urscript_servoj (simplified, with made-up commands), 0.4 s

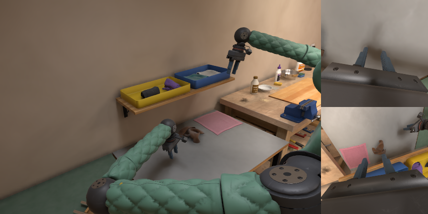R joints 109 63 -85 105 111 -95 47, 716 -347 477, 7 25 -97, 0 97 25, 41. L joints 73 41 -83 108 77 -78 84, 739 91 78, 6 -19 -98, -31 93 -20, 39. Torso joints 654. Camera -49 678 856, 75 -50 -43, -57 -82 -6
right: servoj([1.8970, 1.0959, -1.4787, 1.8397, 1.9457, -1.6608, 0.8220])
right: rq_move(159)
left: servoj([1.2686, 0.7233, -1.4492, 1.8867, 1.3492, -1.3643, 1.4688])
left: rq_move(166)
set_torso([0.654])

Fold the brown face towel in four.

right: servoj([1.8186, 1.1785, -1.4746, 1.9336, 2.0154, -1.5424, 0.8147])
right: rq_move(147)
left: servoj([1.3029, 0.5592, -1.4714, 1.7183, 1.3316, -1.4013, 1.6167])
